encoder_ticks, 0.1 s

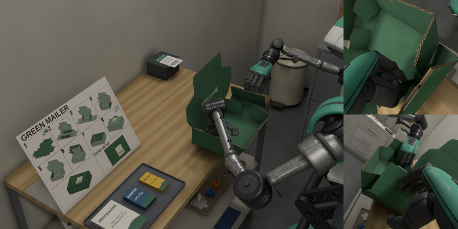R joints 28 46 -12 94 109 -85 -71, 462 -202 898, 1 44 -90, 4 90 44, 56, tips 15 11 124, 21 82 125, 4 82 125, -12 83 122, -27 85 110. L joints 51 41 -47 105 70 -78 -64, 502 119 855, 37 16 -92, 20 95 24, 0, tips 17 -43 121, 21 -57 124, 4 -55 124, -12 -52 121, -28 -55 109. Torso joints 234. Base. Camera -69 1288 1954, 43 -67 -60, -85 -53 -1
2372,2567,1908,3115,3288,1086,1243,56,15,11,124,21,82,125,4,82,125,-12,83,122,-27,85,110,2628,2515,1518,3239,2839,1155,1318,0,17,-43,121,21,-57,124,4,-55,124,-12,-52,121,-28,-55,109,234,0,0,2048

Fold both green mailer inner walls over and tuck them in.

2376,2551,1894,3132,3271,1105,1263,56,15,11,124,21,83,125,4,82,125,-12,83,122,-27,85,110,2624,2517,1517,3245,2833,1160,1316,0,18,-63,112,20,-41,118,5,-51,122,-12,-51,121,-28,-55,109,234,0,0,2048
